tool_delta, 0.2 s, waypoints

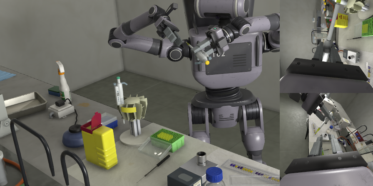R 101 486 1676, 32 39 -87, -64 -59 -50, 31. L 168 506 1536, -88 35 -33, 34 94 10, 23. Camera 912, -4 39 92, 99 10 0

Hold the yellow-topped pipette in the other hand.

R497503502488495512500 L477492509499482496477
